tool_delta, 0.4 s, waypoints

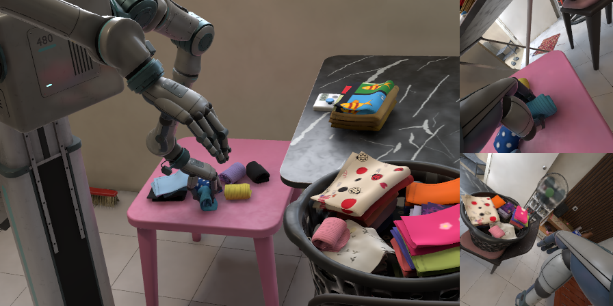R -113 570 1071, 0 100 0, 95 0 -32, 93, tips 15 -10 122, 21 103 119, 4 105 123, -13 105 119, -28 101 98. L -171 1108 1759, -1 100 0, -100 -1 -6, 14, tips 16 -33 119, 21 -62 122, 4 -62 121, -12 -63 120, -27 -65 108. Camera 1549, -4 48 88, 100 9 0

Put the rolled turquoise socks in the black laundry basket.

R500500500 L500500463500500500487t500499501i500508499m500504500r500508500l500508500
